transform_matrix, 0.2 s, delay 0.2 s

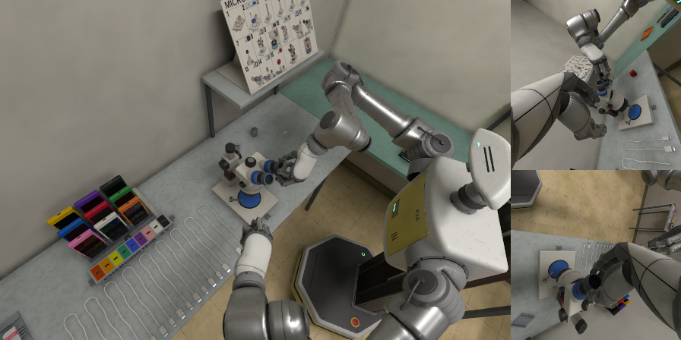R 536 15 323, 67 -26 -69, -18 85 -49, 29, tips 15 28 134, 26 73 135, 7 73 134, -11 46 60. L 544 279 340, 38 -40 -83, 6 91 -41, 48, tips 13 -19 134, 25 -83 135, 7 -83 135, -11 -44 71. Base. Camera 501 491 995, 13 -54 -83, -94 -34 7
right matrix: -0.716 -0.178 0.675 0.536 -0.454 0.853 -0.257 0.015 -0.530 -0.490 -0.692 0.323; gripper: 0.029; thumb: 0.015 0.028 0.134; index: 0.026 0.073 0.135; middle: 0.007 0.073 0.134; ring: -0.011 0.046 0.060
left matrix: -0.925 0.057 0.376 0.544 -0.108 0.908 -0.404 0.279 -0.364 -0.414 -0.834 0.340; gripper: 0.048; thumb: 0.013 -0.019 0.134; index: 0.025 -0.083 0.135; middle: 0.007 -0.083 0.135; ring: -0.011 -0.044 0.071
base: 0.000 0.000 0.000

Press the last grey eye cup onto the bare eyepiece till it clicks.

right matrix: -0.722 -0.178 0.668 0.536 -0.453 0.852 -0.263 0.014 -0.522 -0.493 -0.696 0.321; gripper: 0.015; thumb: 0.016 0.039 0.130; index: 0.025 0.068 0.133; middle: 0.006 0.067 0.133; ring: -0.011 0.046 0.061
left matrix: -0.926 0.056 0.374 0.548 -0.107 0.909 -0.402 0.279 -0.362 -0.412 -0.836 0.339; gripper: 0.047; thumb: 0.013 -0.018 0.134; middle: 0.007 -0.082 0.135
